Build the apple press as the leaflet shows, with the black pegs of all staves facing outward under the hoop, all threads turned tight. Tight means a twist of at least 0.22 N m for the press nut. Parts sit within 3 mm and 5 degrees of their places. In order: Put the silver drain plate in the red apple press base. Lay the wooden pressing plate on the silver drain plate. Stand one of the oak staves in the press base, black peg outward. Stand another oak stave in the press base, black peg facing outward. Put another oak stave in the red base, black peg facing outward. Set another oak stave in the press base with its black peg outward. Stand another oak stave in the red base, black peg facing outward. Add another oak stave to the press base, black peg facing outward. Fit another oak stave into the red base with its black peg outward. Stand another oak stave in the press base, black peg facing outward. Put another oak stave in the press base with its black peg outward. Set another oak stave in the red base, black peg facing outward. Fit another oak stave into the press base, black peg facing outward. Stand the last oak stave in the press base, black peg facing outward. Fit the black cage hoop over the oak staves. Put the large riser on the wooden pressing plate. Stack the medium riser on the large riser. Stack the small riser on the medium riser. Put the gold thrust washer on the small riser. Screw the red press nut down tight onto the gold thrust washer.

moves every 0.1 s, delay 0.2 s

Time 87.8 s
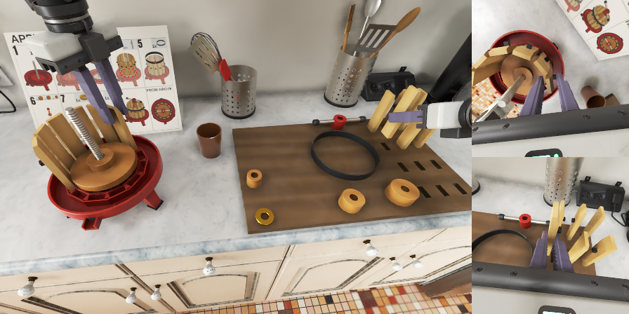C546 R597587366491562578599500511011e608589252 L431573348500600501542499591027e393509283 E501546

R435495483500491500500 L514460492500503500500
R434495482500489500500 L527471485500506500500
R434496482500489501500 L542484478500509500500
R434496481500488501500 L554495473500512500500e515487502
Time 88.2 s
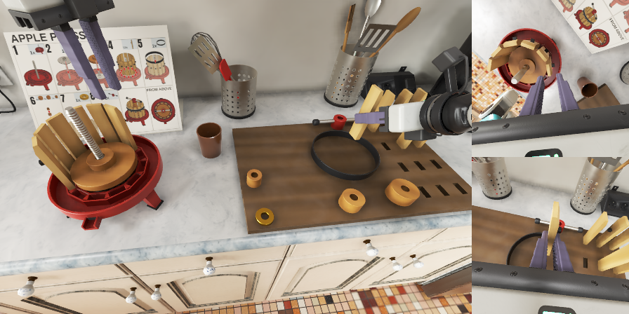C546 R571584360484562577598499521011e603593256 L436557345500600501544499590027e396503282 E501546

R435495481500488500500 L559500475499513500500
R435495481500489500500 L561500480499513500500
R434496481499489501500e472505519 L563501489499513500500
R435495482500489501500e469504519 L564501497500513499509
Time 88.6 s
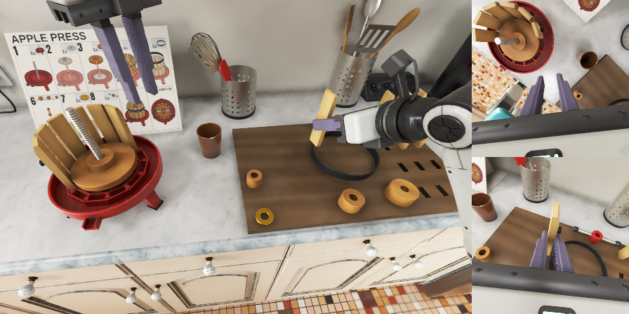C546 R542583352471561573593499537011e595595261 L459554335500600501559500580027e403498283 E501546

R438495482500489500500 L561500504500513499500
R443496483500490500500 L555499509500511499500
R453496486500491500500 L546501509500509500500
R463497489500493501500 L536501508500507500500
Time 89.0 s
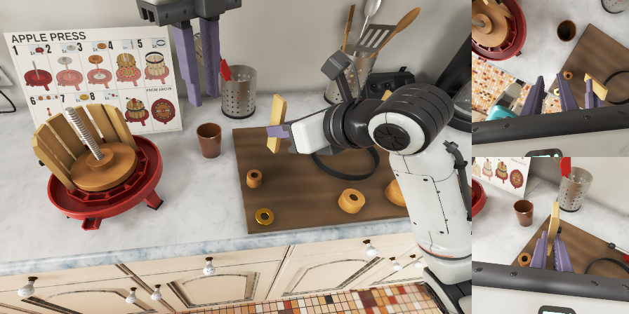C546 R514581344460562568586500551011e583596269 L486554334500600500574500567027e423497289 E501546

R475498492500495501500 L524500505500505499500
R485499495 L514499503501503499500
R493500498500499500500 L506500502
hold
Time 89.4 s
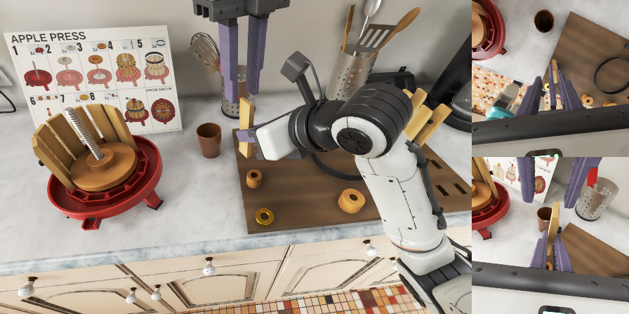C546 R500580340454561564581500559011e574596274 L500554337500600499580501560036e440500292 E501546

hold
hold
hold
R502493499
R503485498500499500500
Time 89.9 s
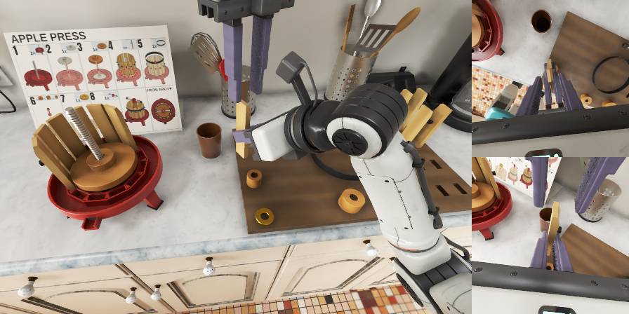C546 R499580339453561564581500559011e573596274 L501555337500600500580500560036e442500292 E501546

R502478498
R501474499
R500479500
R500487500 L500500500500500500464
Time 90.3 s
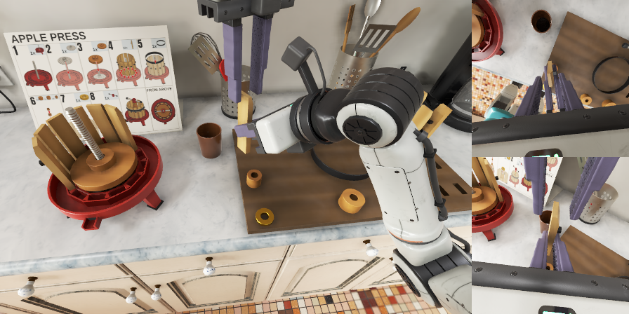C546 R500574339453561563580500560011e572593278 L501554337500600500580500560036e441500292 E501546

R500494500
hold
hold
hold
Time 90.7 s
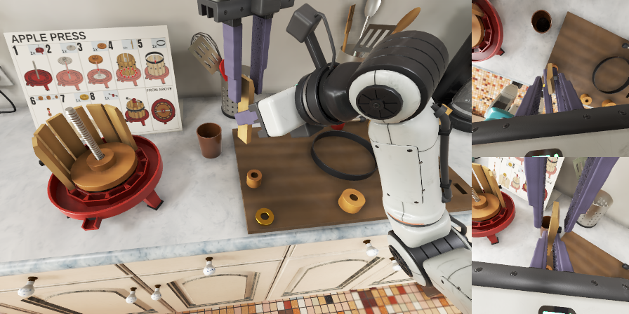C546 R500568339453561563580500560011e571589282 L501554337500600500580500560036e441500292 E501546

R501500500
R501500500500500500523
hold
hold
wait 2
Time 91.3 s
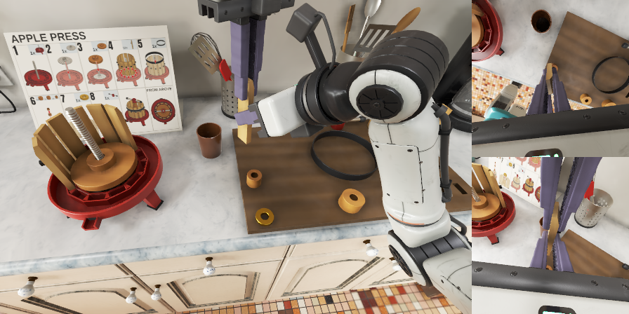C546 R500568339453561563580500560011e571589282 L501555337500600500580500560011e442500292 E501546

hold
hold
hold
R500500499 L499499501
R504500494 L496500505
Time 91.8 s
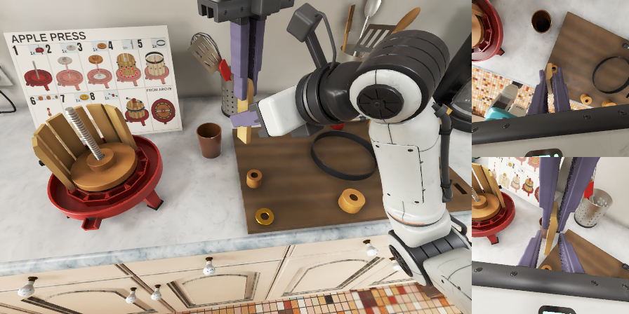C546 R500568339453561563580500560034e571589282 L500555337500600500580500560011e441500292 E501546

R512500488 L489500510
R526503485500502500500e528501490 L474503511
R539507487500504500500e548497483 L458505509
R551510497500506500500e556497474 L447508503
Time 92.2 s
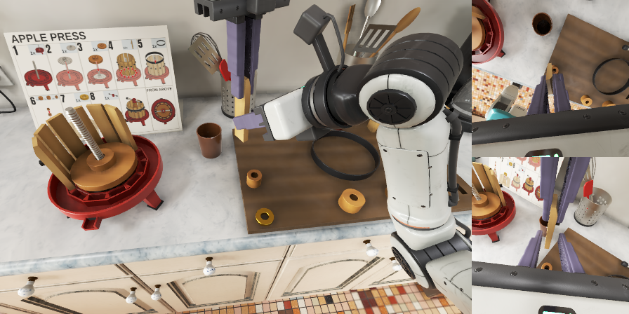C546 R501567337453561563580500560034e572589281 L499555339500600500580500559011e441500293 E501546

R559514508500507500500 L441509498500501500500
R563515514500508500500 L439509497
R564515515500509500500 L439509497e452503486
R564516514499509500500 L443509497499500501500
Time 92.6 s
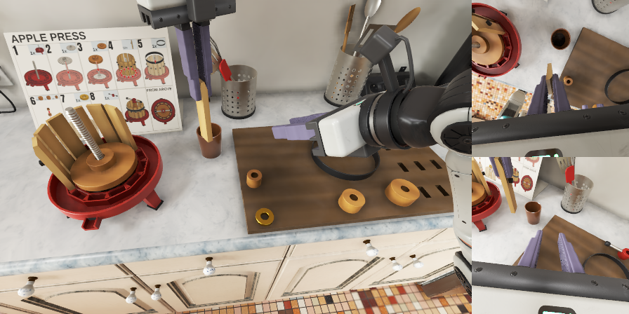C546 R524572335458561567585500553034e594589269 L477558341500600501581499559011e421501291 E501546

R564516514499509499500 L450508497
R564516514500509499500 L459506498
R564516514500510500500e513502468 L467505498
R565515514500510500500e508502473 L478503499
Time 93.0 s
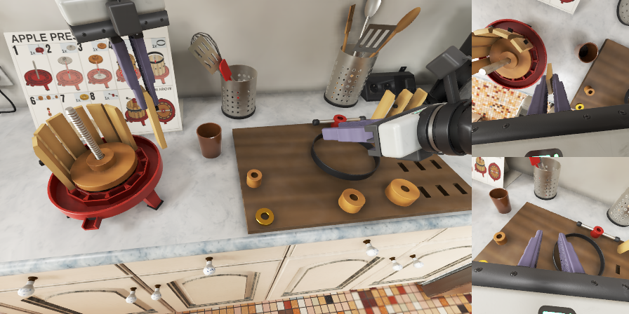C546 R552578341467561572591500542034e608590252 L452562340500600500581499559011e401503285 E501546

R564515514500509499500e506501479 L487502499
R564516513500509499500 L494501499
R564516513500509499500
R561515513500509500500
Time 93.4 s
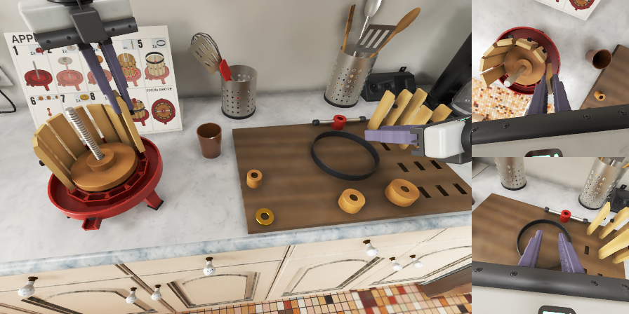C546 R580585347476561575596500530034e612590240 L442563339500600500581500559011e394505282 E501546

R556514512500509500500
R545511509500507499500
R535508507500506499500
R524506505
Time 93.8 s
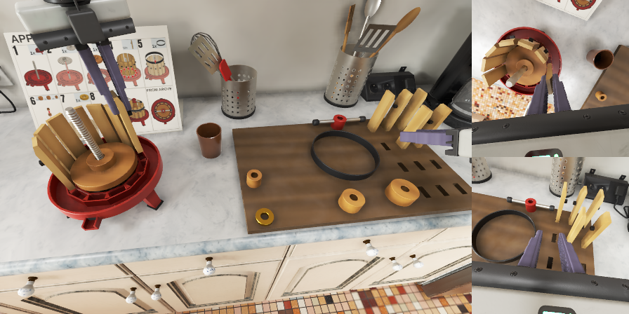C546 R606591352486561578598501517034e614589236 L441563339500600500581500559011e394505281 E501546

R515503504500502500500
R507501502500502500500
hold
hold
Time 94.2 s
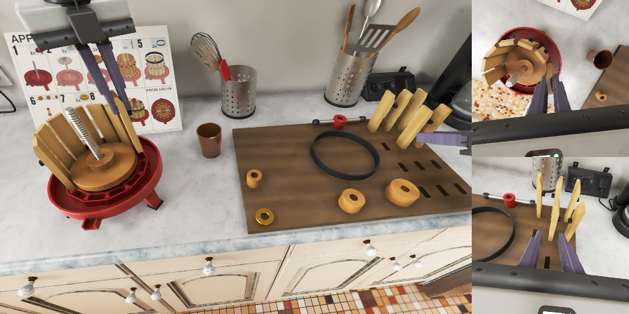C546 R618594355490561578599500512034e615588236 L441563339500600500581500559011e394505281 E501546

hold
hold
R499503504 L496503504500501500500
R498507510 L493508507501501500500
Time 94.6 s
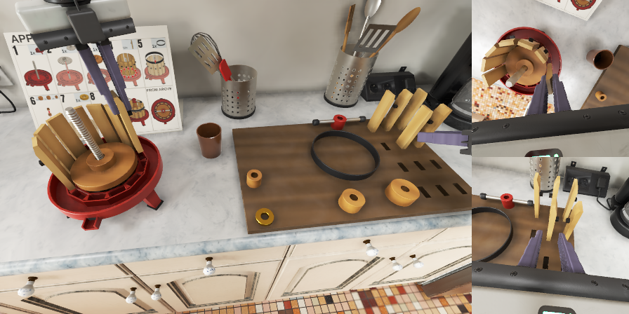C546 R618594355491561578599500511034e615588236 L441563339500600500581500559011e394505282 E501546

R498511518 L494515506
R498513523 L497520503
R497514522 L500520501
R497513520500500500466 L500517500
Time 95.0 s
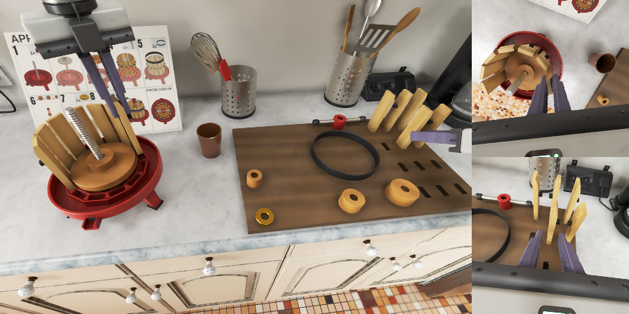C546 R618598360491562578599500511034e614588239 L439568341500600501581500558011e393507282 E501546

R498509514 L500513499
R499505508 L500510500
R500502503 L500505500
hold
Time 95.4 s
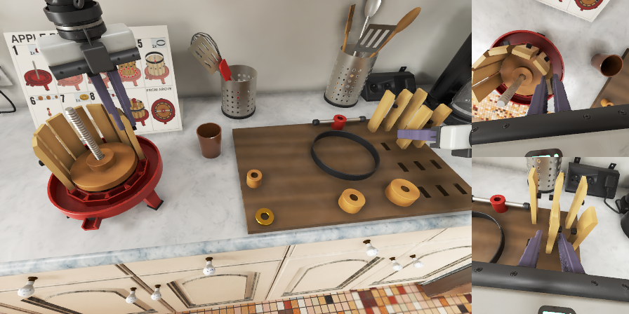C546 R616603368491562578599500511030e612589246 L439575341500600501581500558011e392510282 E501546

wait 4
L500500500
hold
hold
hold
R500492501 L500500500500500500516
R500483501
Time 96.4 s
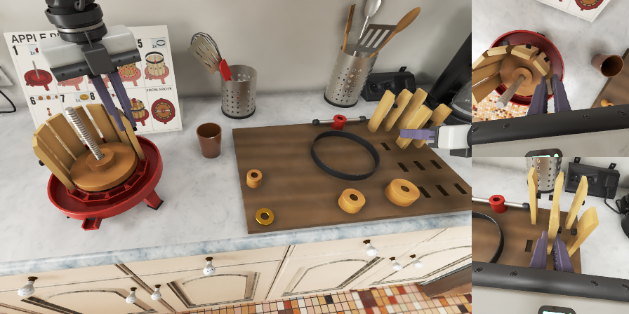C546 R616603368491562578599500511011e611589247 L439575341500600501581500558011e392511283 E501546

R497471500
R491463499
R477470497 L500496500
R461483495 L500489500
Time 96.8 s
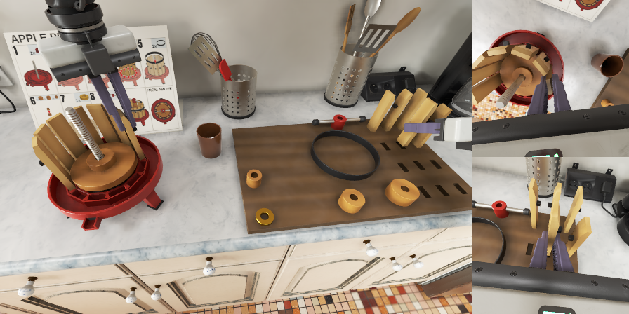C546 R616596368491562578599500511011e613587248 L439575341500600501581500558011e391511283 E501546

R447492494500499500500 L500476500
R440495492500497500500 L501466500
R436496488500495501500 L506462497
R435497485500493501500 L512465494
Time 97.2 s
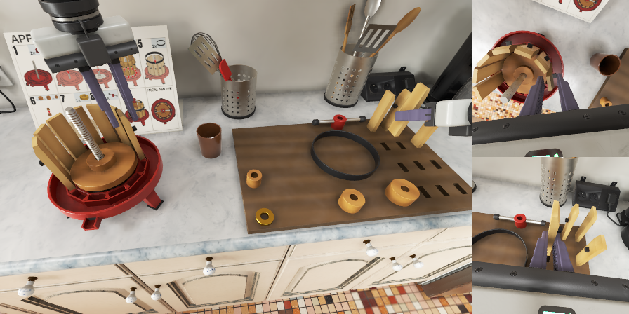C546 R601587366492562578599500511011e612586251 L439570341500600501581500558027e392509282 E501546

R436496484500490500500 L525476488
R436495483500489500500e484509511 L537488482
R436495482500489501500 L546495480
R435495482500489501500 L550499481
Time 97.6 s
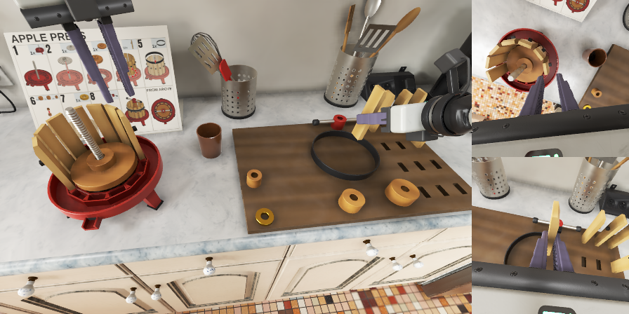C546 R572585360484562577598500521011e606590254 L445556339500600501581499558027e397503282 E501546

R436495482500488500500 L553500486499499499500e531489509
R436496482500488500500 L554500493
R436496482500489501500 L553500502
R436495482500489501500 L552500508500499500509
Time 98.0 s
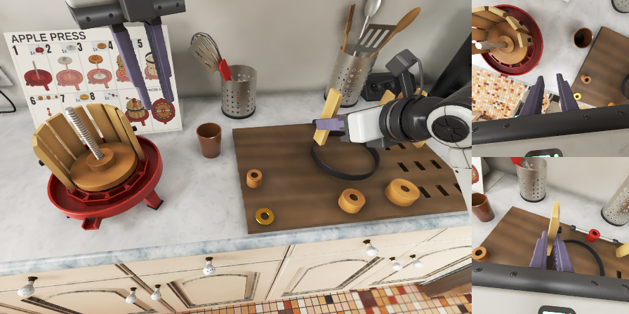C546 R544583353472561574593500536011e598593261 L466554331500600501581500559027e407498285 E501546

R439495482500489500500 L546500511
R445496483500490500500 L540501511
R454496486500492500500 L532500510500500499500
R464497489499494500500 L524500509
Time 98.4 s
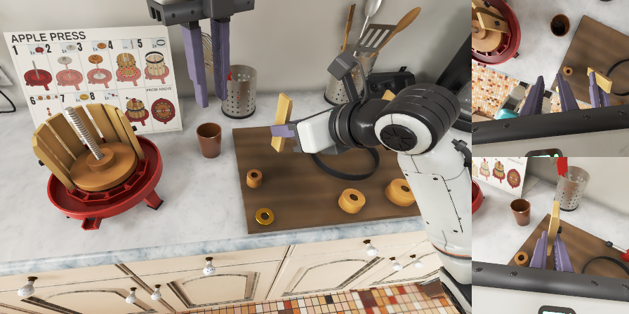C546 R517581345460561568586500551011e586594270 L488554333499600500580501560027e428497290 E501546

R476498493499496501500 L516500506
R486499496500497501500 L510500504
R494500498
hold
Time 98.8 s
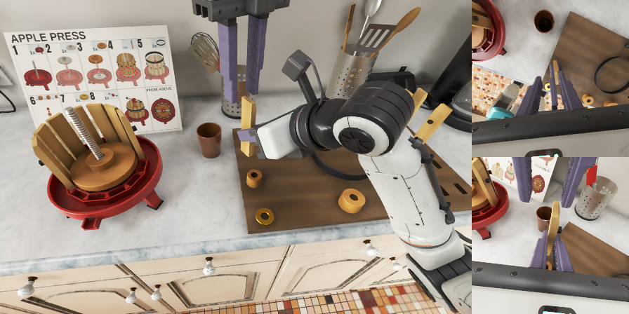C546 R500580340454562564581500558011e577593275 L499554337500600499580501560036e441500292 E501546

L500500500
hold
R500499500
R501493500
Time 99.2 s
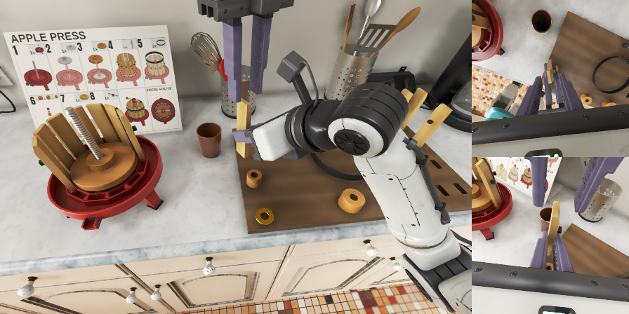C546 R499580339453561563580500560011e576594275 L501554337500600500580500560036e442500292 E501546

R501486500500500499500
R501478500
R501474500
R500479500
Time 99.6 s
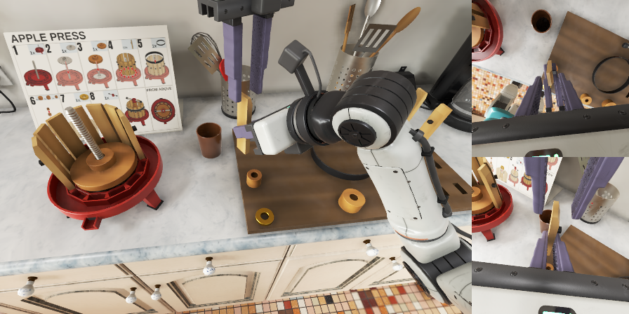C546 R499577339453562563580500560011e576592277 L501554337500600500580500560036e442500292 E501546

R500487500 L500500500500500500464
R500494499
R500498500
hold
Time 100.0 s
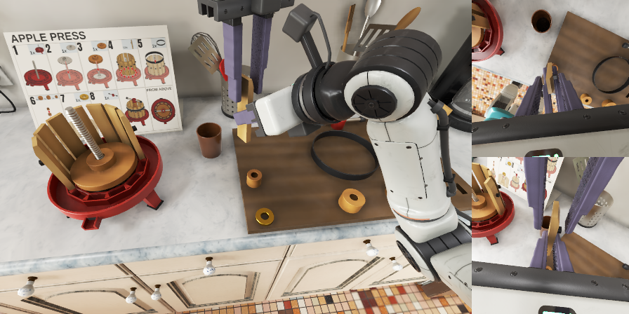C546 R499568339453562563580500560011e573587283 L501554337500600500580500560036e442500292 E501546

hold
hold
R500500500500500500523
hold
hold
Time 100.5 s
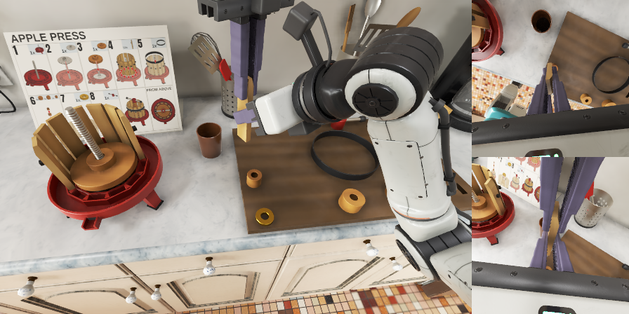C546 R499567339453562563580500560011e573586283 L501554337500600500580500560011e442500292 E501546

hold
R501500499 L499500501
R505500494 L495500505
R511501488 L489501509500501500500
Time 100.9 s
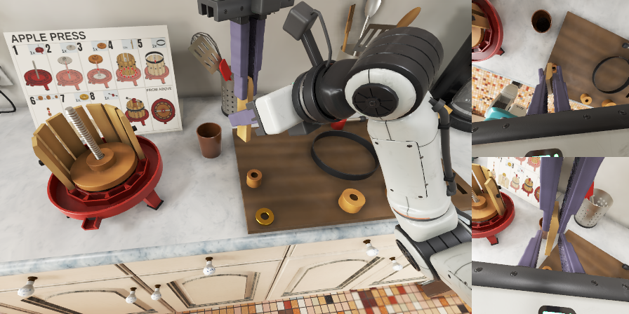C546 R499567339453562563580500560034e573586283 L501554337500600500580500560011e442500292 E501546

R524503485500501500500 L475503508500506500500
R538505486500503500500e536503482 L461505503500511500500
R551509496500505500500e547502474 L449507495500516500500
R559512507500507500500 L443508488500520500500
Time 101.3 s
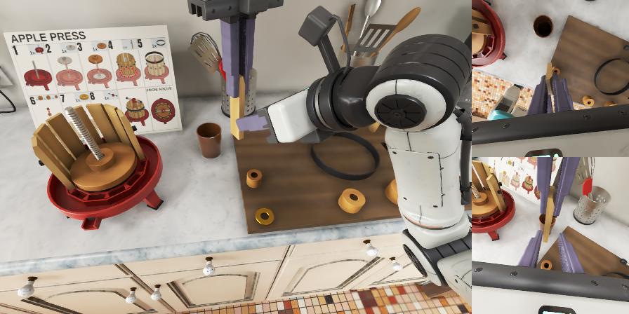C546 R505568335454562564581500559034e577588280 L495555340500600500583500556011e438500293 E501546

R563514512499508500500 L441509486500522500500
R563514513499508500500 L441509486499521501500
R563514514500508499500 L445509487499518501500
R564514514500508499500e524502462 L451508488499514501500e460507481
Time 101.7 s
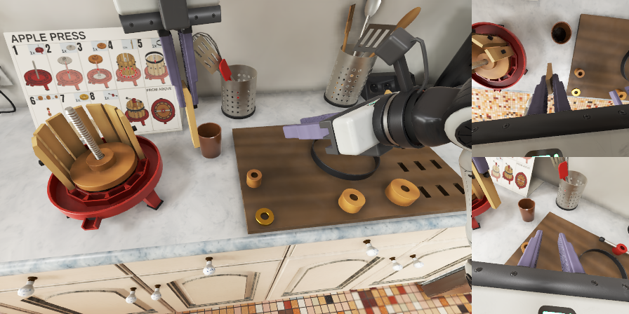C546 R526572335459561567585500552034e597590267 L474558337501600501594499535011e412502290 E501546

R564514513500508500500e519502464 L460507490499508501500
R564514512500508500500e515501468 L469505492
R564514513500509499500 L479503495
R563513513500509499500 L487501497500500500500
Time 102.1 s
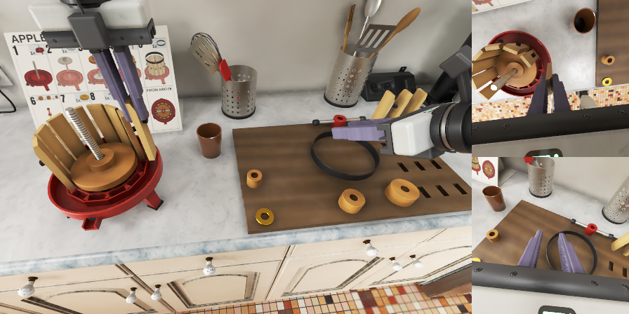C546 R554578341466562571591500542034e608591250 L452562332500600500599500511011e394506282 E501546

R563514513500508500500 L494501499
R564514512500508500500
R564514512500509499500
R563513512501509499500e502499496
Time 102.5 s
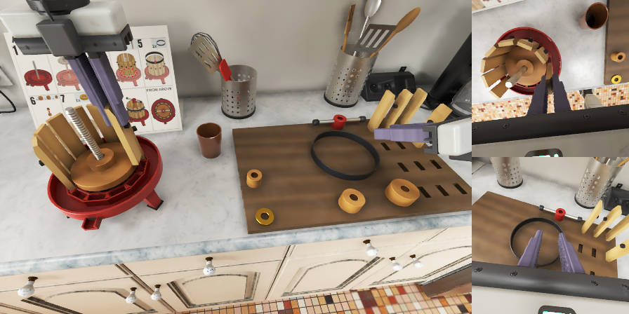C546 R585584347476562575595500530034e613590240 L443564330500600500599500510011e389508279 E501546

R559513512500508500500
R554512511500507500500
R545509509500506499500
R535508507500505499500
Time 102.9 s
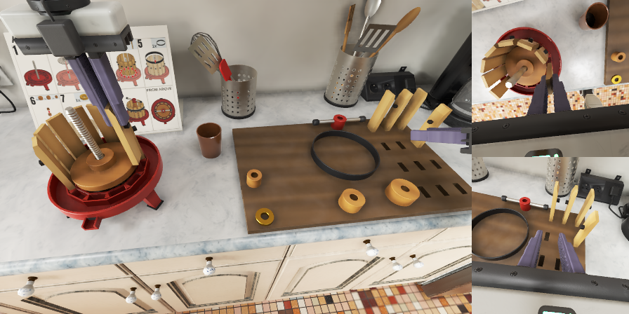C546 R612590352485562577598501519034e614589237 L443564330500600500599500510011e389508279 E501546

R523505505
R513503503500502500500
R506501501500502500500
hold
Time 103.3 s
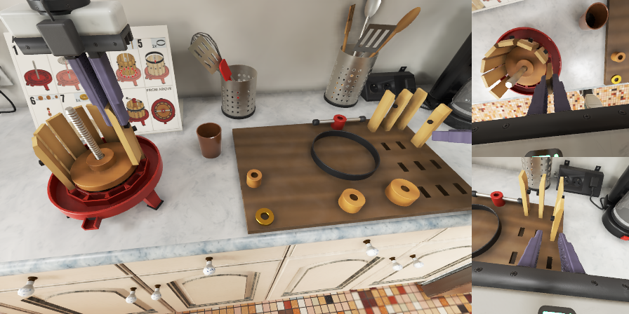C546 R627593355490562578599500513034e616587239 L443563330500600500599500510011e389507279 E501546

hold
hold
hold
R499503505 L498503504
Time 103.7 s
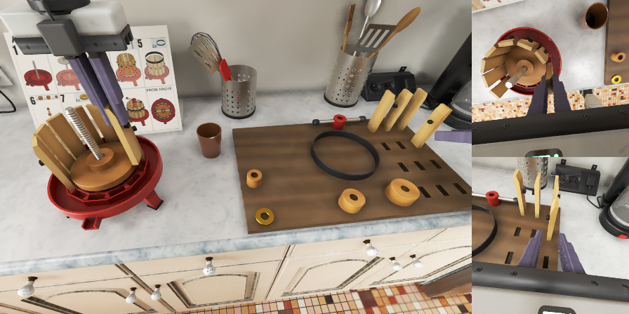C546 R630594356491562578599500511034e616586239 L443563330500600500599500510011e389507279 E501546

R499507511 L497508508
R498511518 L498515508
R498514523 L499520504
R498514523 L499519501
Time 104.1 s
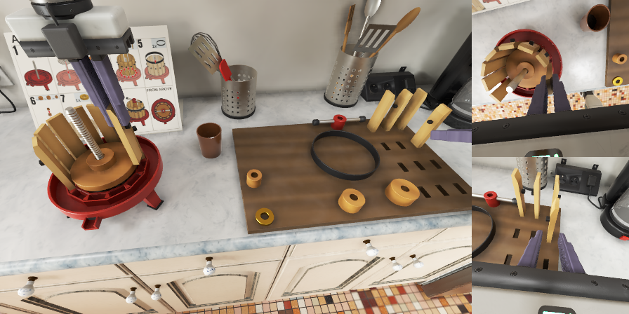C546 R629596359491562578599500511034e616586241 L443566332500600500599500510011e389508280 E501546

R497512520500500500466 L499516500
R498509514 L500513500
R500505509 L500510500
R500502504 L500505500
